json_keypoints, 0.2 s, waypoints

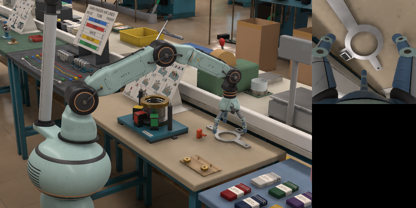R 608 -201 54, 0 0 -100, -43 90 0, 142, tips 0 -79 146, 68 39 147, -68 39 147. Base. Camera -891 -1615 937, 57 74 -35, 79 -61 0
{"arm": {"points": [607.9, -201.5, 174.0, 643.2, -274.1, 53.8, 572.9, -128.4, 54.1], "thumb": [0.0, -79.2, 146.4], "index": [68.3, 39.3, 146.6], "middle": [-68.1, 39.5, 146.6]}, "base": [0.0, 0.0, 0.000]}

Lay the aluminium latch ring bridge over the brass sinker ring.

{"arm": {"points": [607.5, -201.9, 171.1, 643.0, -274.7, 51.0, 572.6, -128.6, 51.2], "thumb": [0.0, -79.1, 146.5], "index": [68.8, 39.6, 146.3], "middle": [-68.6, 39.7, 146.3]}}
